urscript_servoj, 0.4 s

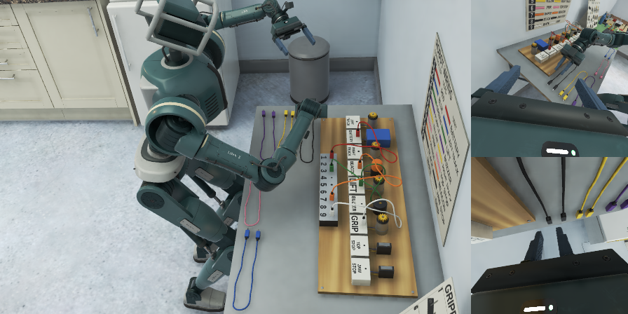R joints 57 7 -71 84 -106 54 -24, 441 181 61, 2 75 -66, -100 3 0, 27. L joints -45 68 55 110 -46 63 -61, 391 377 225, 53 -76 -39, -82 -57 1, 110. Torso joints 309. Base. Camera 474 -1379 1293, -16 72 -67, 99 12 -11
servoj([1.0035, 0.1194, -1.2425, 1.4709, -1.8545, 0.9352, -0.4142]) # right
rq_move(192) # right
servoj([-0.7796, 1.1887, 0.9591, 1.9172, -0.8042, 1.1061, -1.0665]) # left
rq_move(0) # left
set_torso([0.309])
set_base([0.000, 0.000, 0.0000])

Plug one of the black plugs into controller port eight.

servoj([0.9908, -0.0367, -1.2689, 1.2434, -1.8153, 0.8949, -0.5502]) # right
rq_move(197) # right
servoj([-0.7802, 1.1889, 0.9605, 1.9196, -0.8055, 1.1052, -1.0641]) # left
